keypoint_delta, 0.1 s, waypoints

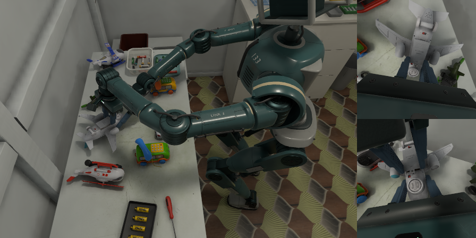R -263 820 633, -62 53 -57, -71 -8 70, 46. L -274 777 615, -18 98 -4, -72 -10 69, 33. Base. Camera 1614, 0 79 62, 100 0 0

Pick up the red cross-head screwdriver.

R501498500492500508505501495 L500498501525504475477497521 B500500500
